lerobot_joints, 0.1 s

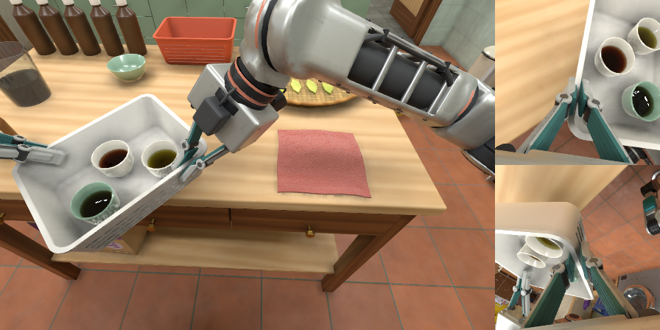R joints 94 13 -68 110 113 -92 -22, 464 119 925, -4 57 -82, -61 -66 -43, 10. L joints 6 69 31 134 -113 95 -34, 487 364 922, 44 -48 -76, -69 -72 6, 3. Torso joints 168. Camera 207 3 1244, 64 3 -77, 4 -100 0
{"right_j1.pos": 93.8, "right_j2.pos": 13.3, "right_j3.pos": -67.5, "right_j4.pos": 110.0, "right_j5.pos": 112.9, "right_j6.pos": -92.2, "right_j7.pos": -22.2, "right_grip.pos": 7, "left_j1.pos": 5.9, "left_j2.pos": 68.8, "left_j3.pos": 31.4, "left_j4.pos": 133.5, "left_j5.pos": -112.5, "left_j6.pos": 94.7, "left_j7.pos": -34.2, "left_grip.pos": 2, "t1.pos": 167.9}

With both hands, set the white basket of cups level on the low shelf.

{"right_j1.pos": 95.5, "right_j2.pos": 10.6, "right_j3.pos": -71.4, "right_j4.pos": 120.8, "right_j5.pos": 103.5, "right_j6.pos": -88.9, "right_j7.pos": -3.8, "right_grip.pos": 0, "left_j1.pos": -3.5, "left_j2.pos": 63.2, "left_j3.pos": 45.0, "left_j4.pos": 134.9, "left_j5.pos": -112.0, "left_j6.pos": 104.8, "left_j7.pos": -47.7, "left_grip.pos": 0, "t1.pos": 167.4}
